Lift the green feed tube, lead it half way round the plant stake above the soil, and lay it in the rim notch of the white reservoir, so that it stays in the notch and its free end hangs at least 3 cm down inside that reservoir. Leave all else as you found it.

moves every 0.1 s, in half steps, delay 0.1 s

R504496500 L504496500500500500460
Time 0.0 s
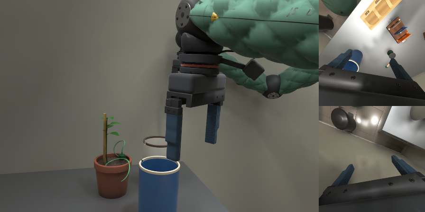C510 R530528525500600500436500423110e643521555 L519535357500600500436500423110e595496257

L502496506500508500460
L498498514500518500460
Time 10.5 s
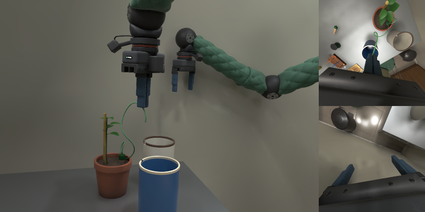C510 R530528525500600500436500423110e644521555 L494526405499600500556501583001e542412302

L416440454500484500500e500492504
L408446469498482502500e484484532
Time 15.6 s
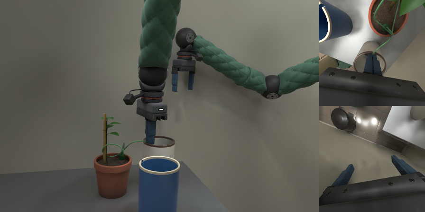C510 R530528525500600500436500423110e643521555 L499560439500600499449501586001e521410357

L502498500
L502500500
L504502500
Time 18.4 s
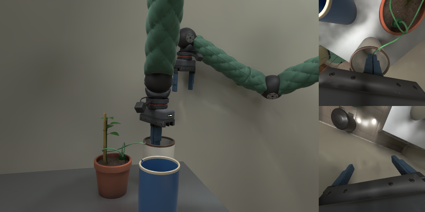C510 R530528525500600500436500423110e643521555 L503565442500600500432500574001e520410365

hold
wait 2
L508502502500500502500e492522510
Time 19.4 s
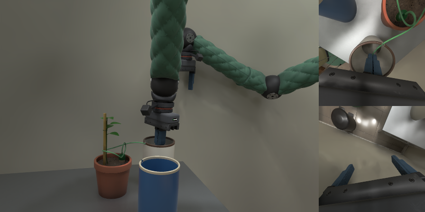C510 R530528525500600500436500423110e643521555 L506569443496600497433500575001e519413368

L510520506494502508500e488534530
L508516502494502506500
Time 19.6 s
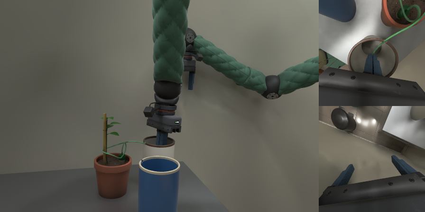C510 R530528525500600500436500423110e643521555 L507571444493600494434500575001e518415370

L508510502496502506500
L506504502
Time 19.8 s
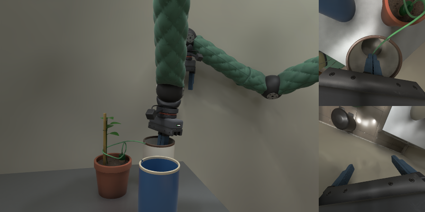C510 R530528525500600500436500423110e643521555 L508574444491599492435500576001e518417373

hold
hold
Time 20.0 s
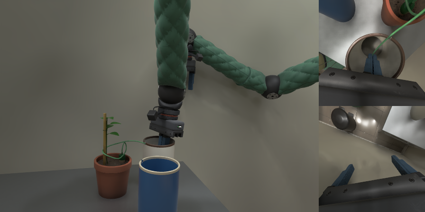C510 R530528525500600500436500423110e643521555 L508575445489599492435499576001e518417374

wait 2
L504496500500500500521
hold
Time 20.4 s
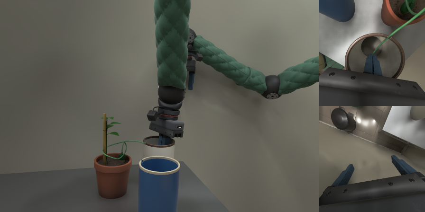C510 R530528525500600500436500423110e643521555 L508575445489599492435499576001e518417374

hold
hold
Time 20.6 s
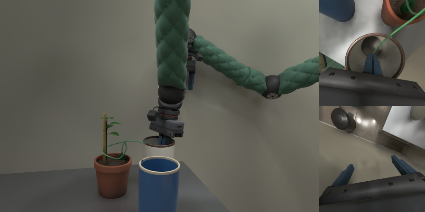C510 R530528525500600500436500423110e643521555 L508575445489599492435499576011e518417374

hold
hold
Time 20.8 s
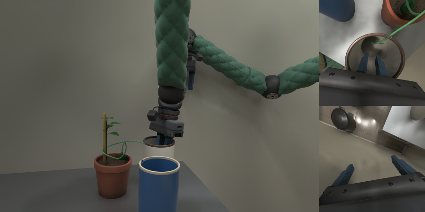C510 R530528525500600500436500423110e643521555 L508575445489599492435499576022e518417374

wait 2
L502490500
L502476500
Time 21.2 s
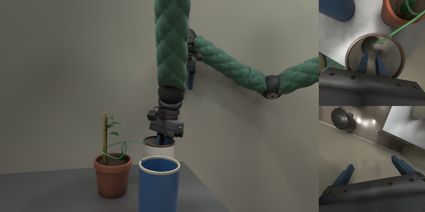C510 R530528525500600500436500423110e643521555 L508574445489599492435499576022e518417374

L504460500
L504448500
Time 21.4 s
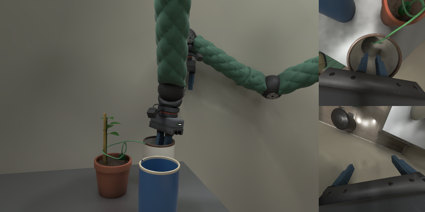C510 R530528525500600500436500423110e643521555 L508572445489599492435499576022e518416373

L504434500
L504426500
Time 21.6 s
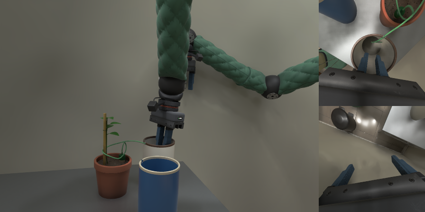C510 R530528525500600500436500423110e643521555 L508566445489599492435499576022e519413371

L504422500502506496500
L502420498504514492500
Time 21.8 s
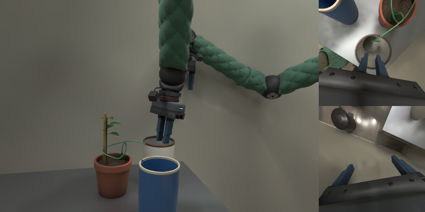C510 R530528525500600500436500423110e643521555 L508560445489599492435499576022e521408367

L502428498506518488500
L504438498508518488500
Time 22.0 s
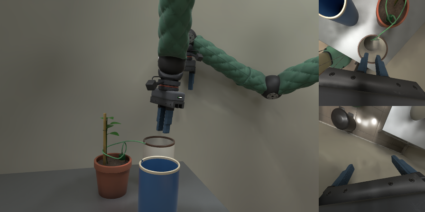C510 R530528525500600500436500423110e643521555 L508550445492600495440500580022e523405361

L504448498506516488500
L504462498504512492500
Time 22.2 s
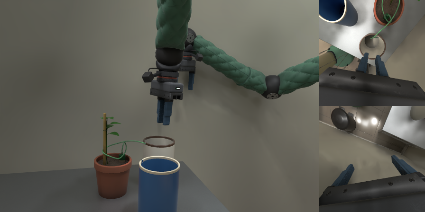C510 R530528525500600500436500423110e643521555 L508544444497600498445500584022e524404353

L504474502504508496500
L504488500502502498500
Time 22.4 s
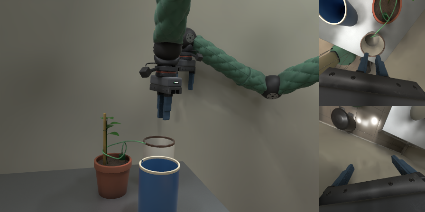C510 R530528525500600500436500423110e643521555 L508541444499600500449500586022e525404349

L504494500
hold
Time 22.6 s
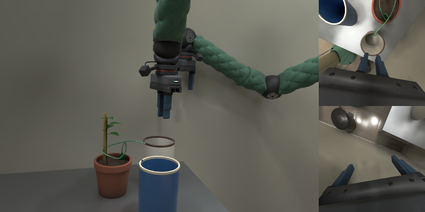C510 R530528525500600500436500423110e643521555 L508540445500600500449500586022e525405347

hold
hold
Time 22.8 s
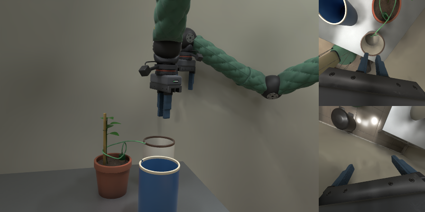C510 R530528525500600500436500423110e643521555 L508540445500600500449500586022e525405347

hold
hold
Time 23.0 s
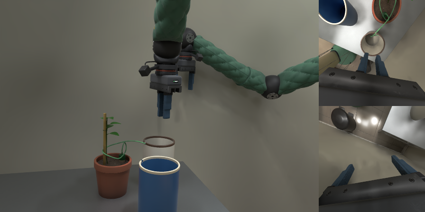C510 R530528525500600500436500423110e643521555 L508540444500600500449500586022e525405347

hold
hold
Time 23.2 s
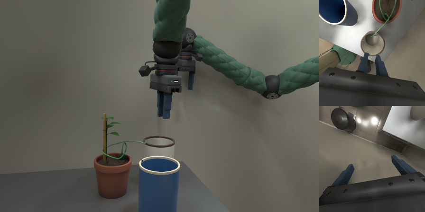C510 R530528525500600500436500423110e643521555 L508540444500600500449500586022e525405347

hold
hold
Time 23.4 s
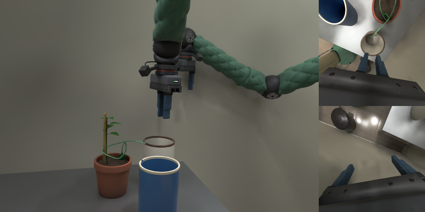C510 R530528525500600500436500423110e643521555 L508540444500600500449500586022e525405347

done
